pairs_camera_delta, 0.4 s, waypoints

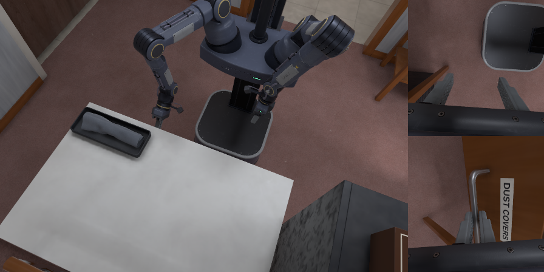R -231 -23 1424, -29 90 31, -23 25 -94, 10. L 236 -101 1312, -15 43 89, 37 -81 45, 73. Base. Camera 1940, 5 -47 -88

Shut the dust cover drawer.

R: position x=-2 y=+5 z=-3 rotation rx=-0.4 ry=+0.2 rz=+0.1 grip=-10
